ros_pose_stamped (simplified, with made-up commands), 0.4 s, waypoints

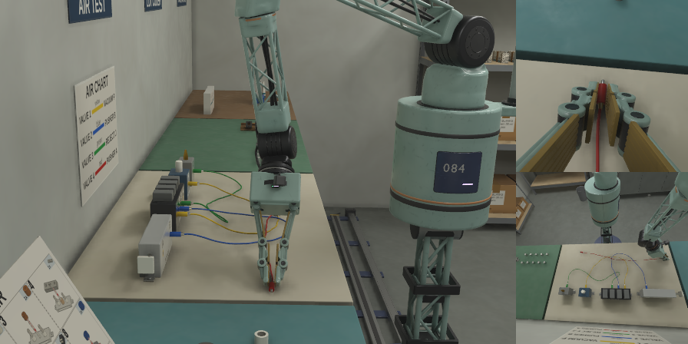R 493 -525 878, 67 -5 -74, -8 -100 0, 12. Base. Camera 1775 -592 1484, -96 2 -27, 2 100 2
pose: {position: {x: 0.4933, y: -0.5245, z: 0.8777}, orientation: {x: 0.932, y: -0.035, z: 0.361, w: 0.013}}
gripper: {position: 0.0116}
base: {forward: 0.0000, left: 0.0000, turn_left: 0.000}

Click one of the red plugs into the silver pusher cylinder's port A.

pose: {position: {x: 0.4933, y: -0.5244, z: 0.8832}, orientation: {x: 0.931, y: -0.054, z: 0.360, w: 0.020}}
gripper: {position: 0.0003}
base: {forward: 0.0001, left: -0.0001, turn_left: 0.000}
